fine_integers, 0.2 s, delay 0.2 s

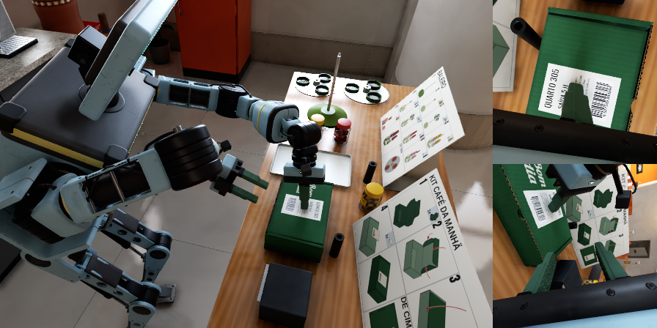R 490 -54 179, 90 -21 -38, 36 -10 93, 60. L 628 -17 90, 8 -44 -89, -95 23 -20, 0. Base. Camera 482 -669 856, -3 73 -68, 100 4 1
49033,-5431,17926,16298,12716,8798,6012,62760,-1719,8956,17297,-22894,6115,0,0,0,0

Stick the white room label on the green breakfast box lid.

49155,-5428,17871,16302,12711,8784,6012,60450,-1203,9551,17302,-22894,6002,0,5,-7,0
